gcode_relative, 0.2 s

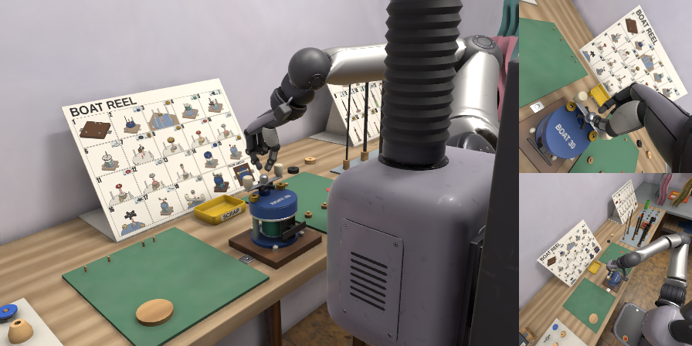R 408 -128 153, -2 0 -100, 98 18 -2, 0, tips 13 29 102, 14 48 103, 5 37 62, -8 33 55. Base. Camera -158 409 429, 69 -64 -35, -69 -72 -5

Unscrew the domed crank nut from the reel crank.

G91 G1 X-0.1 Y0.5 Z0.0 A0.0 B0.0 C21.0 S12.0
M100 (thumb) -1.1 -7.6 3.1
M100 (index) -1.1 8.0 3.0
